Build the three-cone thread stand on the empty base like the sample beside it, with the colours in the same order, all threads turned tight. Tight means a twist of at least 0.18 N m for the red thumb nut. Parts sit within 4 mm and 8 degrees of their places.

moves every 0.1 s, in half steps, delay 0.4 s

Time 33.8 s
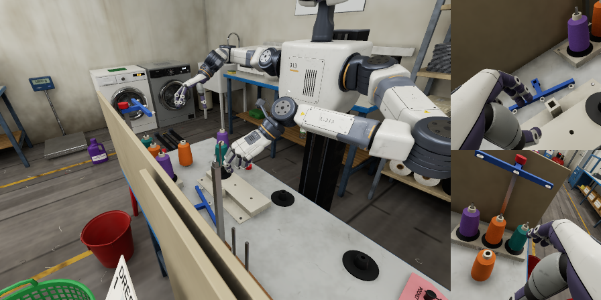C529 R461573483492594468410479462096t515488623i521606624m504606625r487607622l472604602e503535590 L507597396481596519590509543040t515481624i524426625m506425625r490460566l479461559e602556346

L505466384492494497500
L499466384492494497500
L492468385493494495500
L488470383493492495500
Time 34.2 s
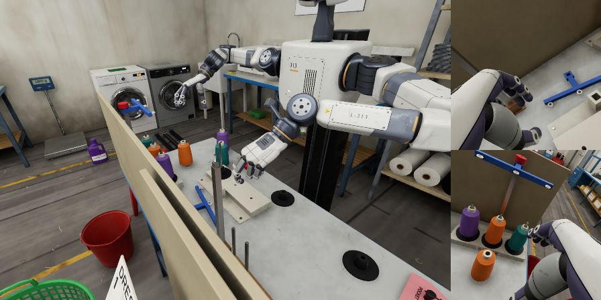C529 R461573483492594468410479462096t515488623i521606624m504606625r487607622l472604602e503535590 L513590374484598513588508547040t515481624i524426625m506425625r490460566l479461559e617548344

L482476383490492495500
L479482383490492495500
L477502393490492495500e469494499
L480524407490492495500e469496499
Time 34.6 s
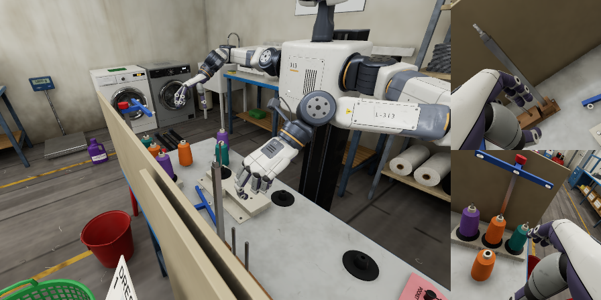C529 R461573483492594468410479462096t515488623i521606624m504606625r487607622l472604602e503535590 L512584351486599508586508550040t515481624i524426625m506425625r490460566l479461559e622545344

L484552439493494495500e476510500
L488568470494496497500e482520501
L492564491e491524502
L496550498e496516501
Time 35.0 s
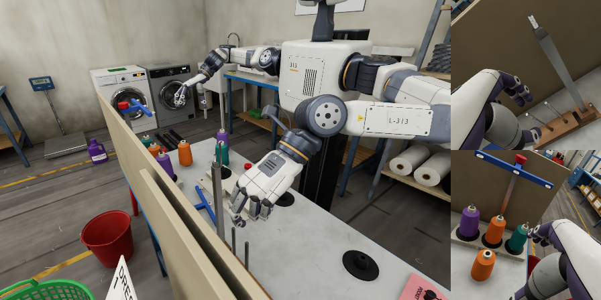C529 R461573483492594468410479462096t515488623i521606624m504606625r487607622l472604602e503535590 L508582329489599501584508554040t515481624i524426625m506425625r490460566l479461559e618543343

L497528500e499510501
hold
hold
hold
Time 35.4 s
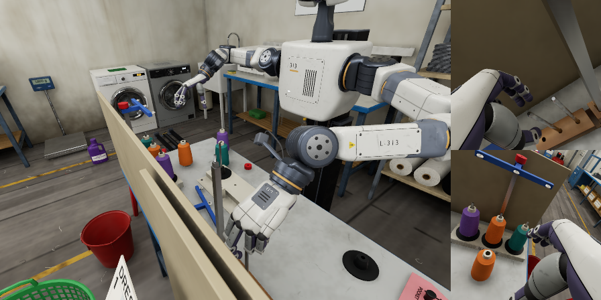C529 R461573483492594468410479462096t515488623i521606624m504606625r487607622l472604602e503536590 L506593322491600498583508556040t515481624i524426625m506425625r490460566l479461559e614546344

Lt500495500i500505500m500505500
hold
Lm500505500
Lt500497500i500505500m500505500
Lt500497500m500505500
